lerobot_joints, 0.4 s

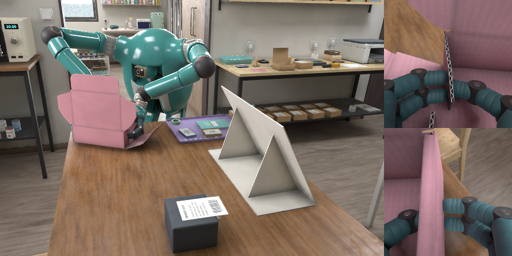R joints 127 56 -124 118 -148 59 32, 583 -160 18, 68 -3 -73, -4 -100 1, 4, tips 0 -20 129, 12 1 131, -12 0 131. L joints 108 47 -100 115 -163 79 24, 598 67 41, 84 -2 -54, -2 -100 1, 0, tips 0 9 129, 12 -8 130, -12 -6 131. Torso joints 372. Base. Camera 1648 544 545, -91 -18 -38, -20 98 2
{"right_j1.pos": 126.9, "right_j2.pos": 55.8, "right_j3.pos": -124.4, "right_j4.pos": 118.2, "right_j5.pos": -147.9, "right_j6.pos": 58.7, "right_j7.pos": 31.7, "right_grip.pos": 3, "right_thumb_x.pos": 0.0, "right_thumb_y.pos": -20.3, "right_thumb_z.pos": 129.5, "right_index_x.pos": 11.5, "right_index_y.pos": 0.7, "right_index_z.pos": 130.6, "right_middle_x.pos": -11.5, "right_middle_y.pos": 0.4, "right_middle_z.pos": 131.4, "left_j1.pos": 108.3, "left_j2.pos": 47.3, "left_j3.pos": -100.4, "left_j4.pos": 115.0, "left_j5.pos": -162.8, "left_j6.pos": 79.5, "left_j7.pos": 24.1, "left_grip.pos": 0, "left_thumb_x.pos": 0.0, "left_thumb_y.pos": 8.7, "left_thumb_z.pos": 129.3, "left_index_x.pos": 11.5, "left_index_y.pos": -8.1, "left_index_z.pos": 130.3, "left_middle_x.pos": -11.5, "left_middle_y.pos": -6.3, "left_middle_z.pos": 131.0, "t1.pos": 372.1, "forward.pos": 0.0, "left.pos": 0.0, "turn_left.pos": 0.0}

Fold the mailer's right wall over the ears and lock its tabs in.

{"right_j1.pos": 126.1, "right_j2.pos": 54.7, "right_j3.pos": -124.2, "right_j4.pos": 117.4, "right_j5.pos": -148.2, "right_j6.pos": 59.5, "right_j7.pos": 32.2, "right_grip.pos": 0, "right_thumb_x.pos": 0.0, "right_thumb_y.pos": -13.1, "right_thumb_z.pos": 125.6, "right_index_x.pos": 11.5, "right_index_y.pos": -5.1, "right_index_z.pos": 127.8, "right_middle_x.pos": -11.5, "right_middle_y.pos": -6.4, "right_middle_z.pos": 126.3, "left_j1.pos": 108.4, "left_j2.pos": 47.1, "left_j3.pos": -100.4, "left_j4.pos": 115.2, "left_j5.pos": -162.9, "left_j6.pos": 79.0, "left_j7.pos": 23.8, "left_grip.pos": 0, "left_thumb_x.pos": 0.0, "left_thumb_y.pos": -4.9, "left_thumb_z.pos": 119.3, "left_index_x.pos": 11.5, "left_index_y.pos": 8.6, "left_index_z.pos": 119.1, "left_middle_x.pos": -11.5, "left_middle_y.pos": 3.7, "left_middle_z.pos": 124.8, "t1.pos": 372.1, "forward.pos": 0.0, "left.pos": 0.0, "turn_left.pos": 0.0}
